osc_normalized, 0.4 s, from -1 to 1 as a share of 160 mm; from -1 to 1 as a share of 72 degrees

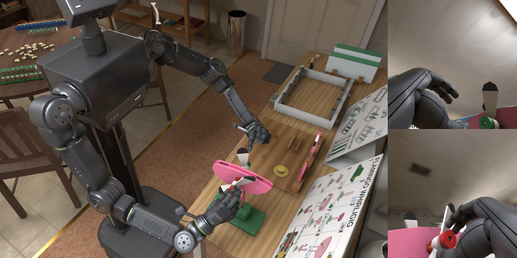R 536 -26 220, 3 100 1, 64 -2 77, 31, tips 13 17 105, 20 61 105, 5 61 105, -8 34 55, -17 33 50. L 519 184 221, 22 -97 0, -44 -10 -89, 36, tips 13 -15 105, 20 -64 106, 5 -64 106, -8 -34 55, -18 -33 50. Base. Camera 733 -494 981, -41 59 -70, 84 53 -4

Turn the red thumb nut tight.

[-0.002, -0.002, 0.001, -0.001, 0.025, 0.000, 0.60, 0.001, 0.029, 0.000, 0.000, -0.024, 0.000, 0.000, -0.032, 0.000, 0.000, 0.000, 0.000, 0.000, 0.000, 0.000, 0.000, 0.000, 0.000, 0.000, 0.000, 0.000, 0.10, 0.000, 0.000, 0.000, 0.000, 0.000, 0.000, 0.000, 0.000, 0.000, 0.000, 0.000, 0.000, 0.000, 0.000, 0.000, 0.000, 0.000, 0.000]
